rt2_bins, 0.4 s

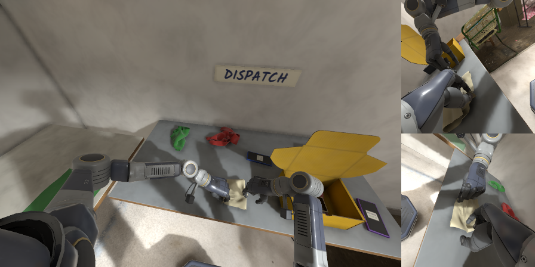R 420 -154 61, 0 0 -100, 37 93 0, 19, tips 15 23 124, 16 71 125, 7 44 74, -10 40 66, -21 39 59. L 409 -29 27, 0 -20 -98, 2 98 -20, 0, tips 15 -47 123, 16 -62 125, 7 -45 63, -10 -42 56, -22 -42 51. Base. Head 10 42. Camera 116 15 682, 73 13 -67, 17 -98 0

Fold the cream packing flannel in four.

0 127 144 123 128 128 154 203 128 128 128 128 128 128 128 128 128 128 128 128 128 128 128 128 133 138 90 130 134 254 128 128 128 128 128 128 128 128 128 128 128 128 128 128 128 128 128 128 128 128
